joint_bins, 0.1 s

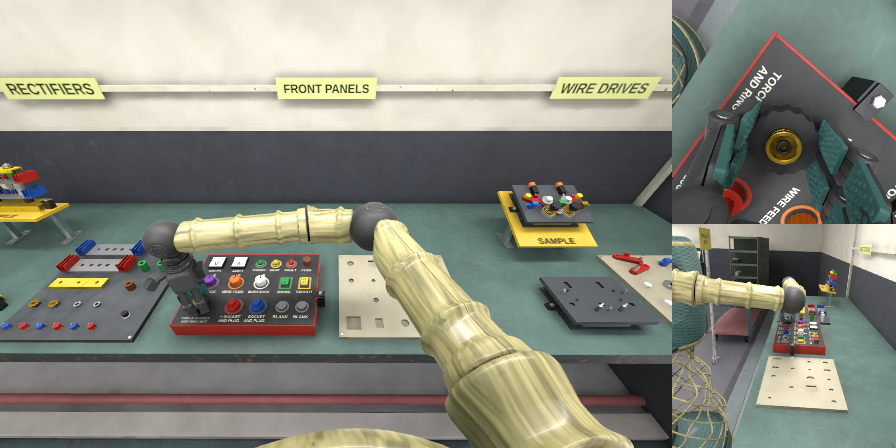R joints 82 2 90 88 -98 -89 -14, 646 272 878, 0 0 -100, 98 17 0, 53. Torso joints 640. Base. Head -12 38. Camera 122 -18 1503, 77 -16 -61, -21 -98 0

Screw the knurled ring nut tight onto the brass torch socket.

127 128 130 128 127 126 166 99 127 128 128 128 128 128
